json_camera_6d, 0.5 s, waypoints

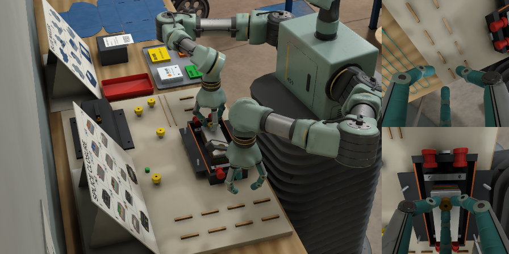R 65 -9 1917, 2 78 63, 96 17 -24, 19, tips 0 -17 145, 16 9 145, -14 9 145. L 140 153 1599, 3 78 63, -26 -60 76, 44, tips 0 30 147, 26 -15 147, -26 -15 147. Base. Camera 1291, -2 -78 -62
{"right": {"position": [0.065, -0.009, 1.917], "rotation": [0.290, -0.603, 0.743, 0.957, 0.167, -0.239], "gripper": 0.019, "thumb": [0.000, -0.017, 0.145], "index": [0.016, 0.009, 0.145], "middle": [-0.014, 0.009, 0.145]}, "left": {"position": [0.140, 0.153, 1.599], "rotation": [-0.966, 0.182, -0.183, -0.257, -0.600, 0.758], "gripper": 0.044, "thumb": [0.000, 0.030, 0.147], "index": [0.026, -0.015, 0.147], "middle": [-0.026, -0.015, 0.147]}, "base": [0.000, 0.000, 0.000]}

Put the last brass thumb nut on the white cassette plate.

{"right": {"position": [0.066, -0.008, 1.917], "rotation": [0.902, -0.282, 0.326, 0.431, 0.556, -0.711], "gripper": 0.004, "thumb": [0.000, -0.011, 0.142], "index": [0.003, 0.004, 0.140], "middle": [-0.005, 0.005, 0.141]}, "left": {"position": [0.140, 0.153, 1.599], "rotation": [-0.966, 0.178, -0.187, -0.257, -0.596, 0.761], "gripper": 0.044, "thumb": [0.000, 0.030, 0.147], "index": [0.026, -0.015, 0.147], "middle": [-0.025, -0.015, 0.146]}, "base": [-0.001, 0.000, 0.000]}
